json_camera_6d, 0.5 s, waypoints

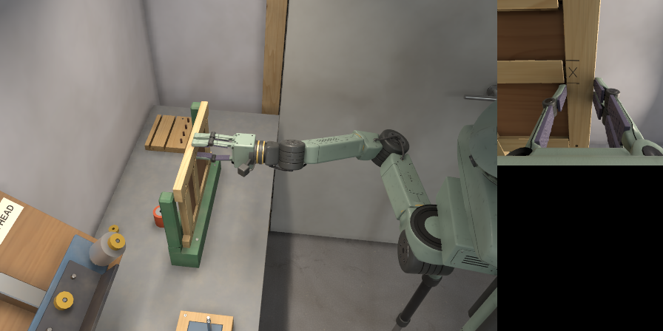R -130 -47 1135, -99 -8 8, 0 -71 -70, 44. Base. Camera 1059, 1 -71 -71
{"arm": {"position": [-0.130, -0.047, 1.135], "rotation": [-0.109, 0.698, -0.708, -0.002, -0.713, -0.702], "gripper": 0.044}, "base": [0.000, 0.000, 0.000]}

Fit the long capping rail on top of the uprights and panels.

{"arm": {"position": [-0.134, -0.035, 1.148], "rotation": [-0.110, 0.725, -0.680, -0.034, -0.687, -0.726], "gripper": 0.030}, "base": [0.000, 0.000, 0.000]}
